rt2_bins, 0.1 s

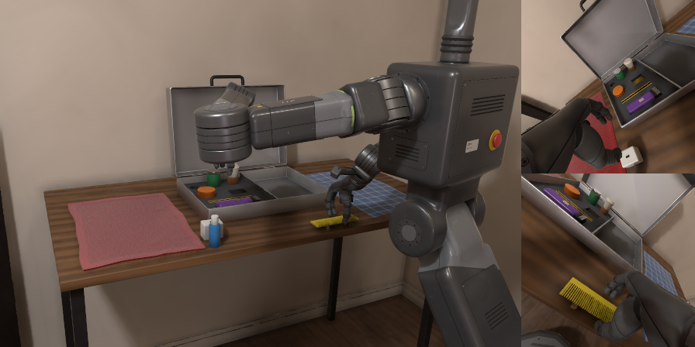R 287 -12 30, -1 0 -100, 97 -23 -1, 50, tips 15 14 125, 24 80 126, 6 79 125, -10 40 66, -21 39 60. L 435 300 194, 0 0 -100, -98 20 0, 51, tips 15 -14 124, 24 -80 126, 6 -80 125, -10 -40 66, -22 -39 59. Base. Camera -552 1003 560, 73 -61 -30, -63 -77 4

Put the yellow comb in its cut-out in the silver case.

0 128 128 127 128 128 128 124 128 128 128 128 128 128 128 128 128 128 128 128 128 128 128 128 128 128 128 128 128 119 128 128 128 128 128 128 128 128 128 128 128 128 128 128 128 128 128 128
